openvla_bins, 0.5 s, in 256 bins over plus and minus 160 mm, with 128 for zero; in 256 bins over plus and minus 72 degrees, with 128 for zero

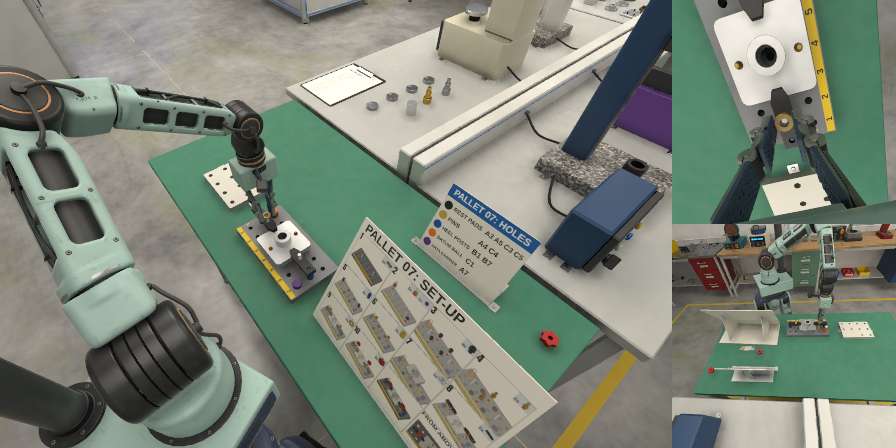R -190 -35 932, 1 63 77, -79 48 -38, 23. Base. Camera 1655, -2 -64 -77

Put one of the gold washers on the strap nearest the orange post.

128 134 136 128 128 128 0 128 128 128
